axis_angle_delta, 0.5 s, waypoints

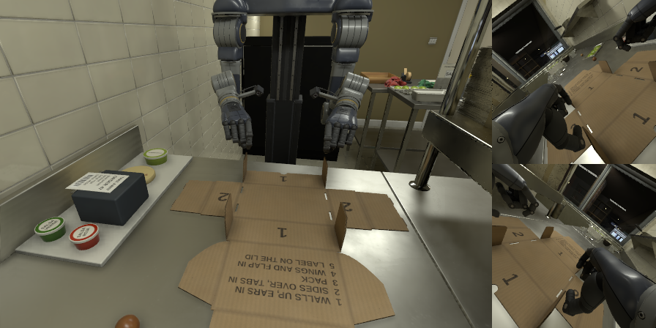R 467 -80 110, 31 20 -93, 85 37 36, 30, tips 16 16 107, 16 78 107, 6 44 74, -10 40 66, -22 39 60. L 459 139 110, 34 -15 -93, -90 24 -37, 29, tips 16 -16 107, 16 -77 108, 6 -44 74, -10 -40 66, -22 -39 59. Base. Camera 1102 37 404, -87 -16 -46, -18 98 0

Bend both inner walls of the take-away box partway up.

right position: 2.5 -10.6 -0.2; rotation: -0.06 0.46 -0.89 43.6; gripper: 3.0; thumb: 0.0 0.0 0.0; index: 0.0 0.0 0.0; middle: 0.0 0.0 0.0; little: 0.0 0.0 0.0
left position: 1.8 11.1 -0.2; rotation: 0.00 0.50 0.87 42.6; thumb: 0.0 0.0 0.0; index: 0.0 0.0 0.0; middle: 0.0 0.0 0.0; little: 0.0 0.0 0.0
base: 0.0 0.0 0.0
